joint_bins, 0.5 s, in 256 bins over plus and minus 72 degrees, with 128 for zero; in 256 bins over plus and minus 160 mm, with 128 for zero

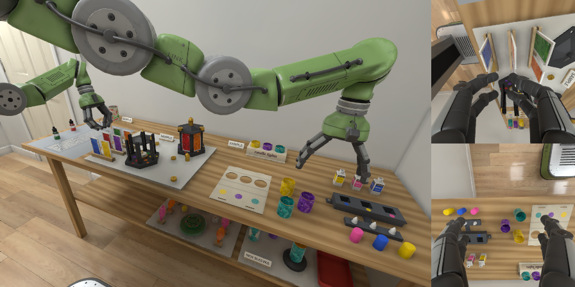R joints 58 66 -10 49 131 133 -16, 413 -719 232, 0 0 -100, 0 100 0, 126, tips 18 -74 147, 18 74 147, -18 74 147, -18 -74 147. L joints 11 -12 64 55 143 149 -72, 482 179 159, -6 -38 -92, 99 -15 0, 17, tips 18 17 146, 18 -16 146, -18 -16 147, -18 16 146. Torso joints 790. Base. Camera -96 -588 499, 84 31 -44, 37 -93 4

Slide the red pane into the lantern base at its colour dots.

128 128 128 128 128 128 128 255 128 128 128 128 128 128 128 128 128 128 128 128 136 127 122 135 136 124 138 36 128 128 128 128 128 128 128 128 128 128 128 128 128 128 128 128
